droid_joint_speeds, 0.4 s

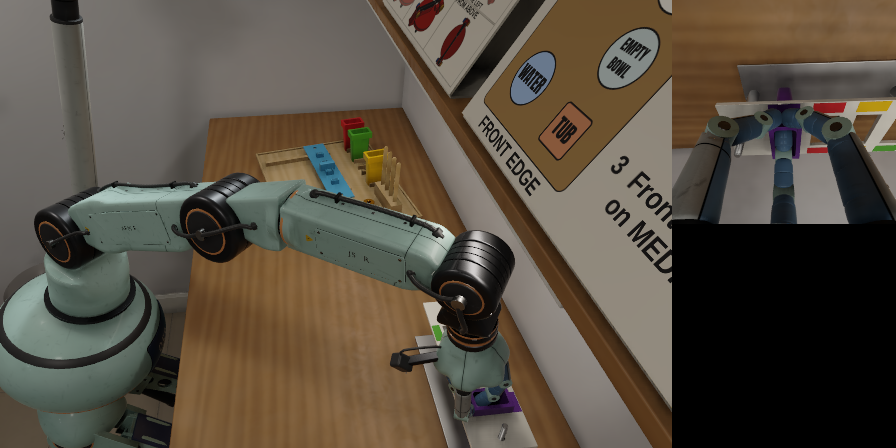R joints 38 52 27 13 86 -95, 560 -402 111, 15 1 -99, 53 84 9, 5, tips 0 -11 145, 7 1 145, -12 6 146. Torso joints 177. Base. Camera 319 -798 756, 10 78 -62, 99 -13 0

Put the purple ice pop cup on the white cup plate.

[0.00, 0.00, 0.00, 0.00, 0.00, 0.00, 0.82, 0.000, -0.030, 0.003, 0.035, 0.021, 0.004, -0.029, 0.017, 0.003, 0.000, 0.000, 0.000, 0.000]
